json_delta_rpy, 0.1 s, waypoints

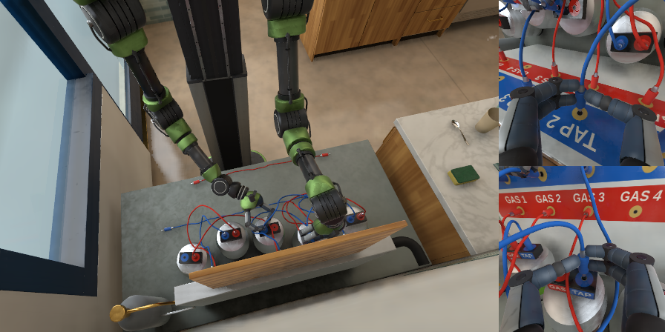R 533 103 229, 93 33 -17, 34 -94 4, 7, tips 0 -11 127, 12 12 131, -12 14 131. L 620 237 329, 18 -37 -91, -5 92 -38, 6, tips 0 11 126, 12 -11 130, -12 -13 130. Base. Camera 790 38 1250, -46 4 -89, 14 99 -3

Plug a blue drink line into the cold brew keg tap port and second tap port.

{"right": {"position": {"x": -0.9, "y": -0.3, "z": -10.2}, "rotation": {"roll": 0.3, "pitch": 0.9, "yaw": -0.1}, "grip": 0.00, "thumb": {"thumb_x": 0.0, "thumb_y": 9.3, "thumb_z": -5.3}, "index": {"index_x": 0.0, "index_y": -10.1, "index_z": -5.2}, "middle": {"middle_x": 0.0, "middle_y": -10.1, "middle_z": -5.3}}, "left": {"position": {"x": 10.4, "y": 0.7, "z": 0.6}, "rotation": {"roll": 0.1, "pitch": -0.3, "yaw": 0.1}, "grip": 0.00, "thumb": {"thumb_x": 0.0, "thumb_y": -13.5, "thumb_z": -9.1}, "index": {"index_x": 0.0, "index_y": 11.1, "index_z": -6.9}, "middle": {"middle_x": 0.0, "middle_y": 13.9, "middle_z": -7.9}}, "base": {"forward": -0.1, "left": -0.3, "turn_left": 0.0}}
